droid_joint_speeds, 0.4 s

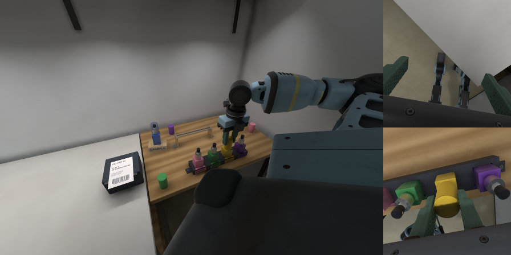R joints 94 117 -63 130 100 -83 49, 274 -510 107, 1 0 -100, -56 -83 0, 32. L joints 151 34 -90 105 118 -99 73, 442 134 272, 0 0 -100, 0 -100 0, 110. Torso joints 341. Head -57 34. Camera 183 -74 460, 45 -69 -57, -84 -54 0

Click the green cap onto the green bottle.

[0.00, 0.00, 0.02, 0.00, 0.01, -0.02, 0.01, 0.60, 0.00, 0.00, 0.00, 0.00, 0.00, 0.00, 0.00, 0.00, 0.000, 0.00, 0.00]
